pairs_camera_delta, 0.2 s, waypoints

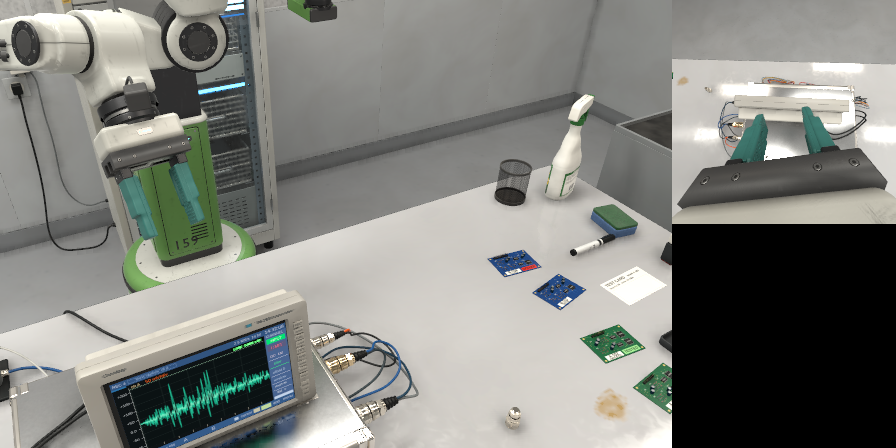R -199 -4 698, 35 94 5, -77 31 -56, 50. Camera 844, 0 -82 -58

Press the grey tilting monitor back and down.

position x=+8 y=+45 z=-4 rotation rx=-3.5 ry=+9.0 rz=+0.3
